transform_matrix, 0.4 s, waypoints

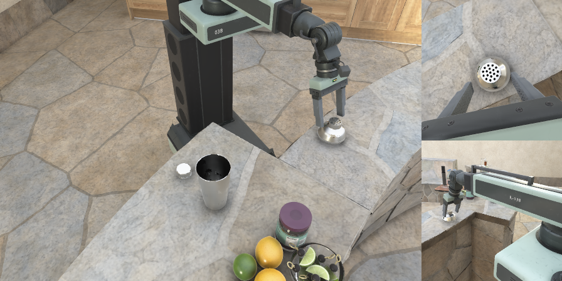R 696 36 63, 34 2 -94, 6 -100 0, 80. Camera 1205 -631 762, -63 30 -72, 47 88 -5
matrix: 0.939 0.056 0.339 0.696 0.053 -0.998 0.019 0.036 0.340 0.000 -0.940 0.063; gripper: 0.080

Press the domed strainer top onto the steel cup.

matrix: 0.935 0.056 0.350 0.717 0.051 -0.998 0.022 0.035 0.351 -0.002 -0.936 0.064
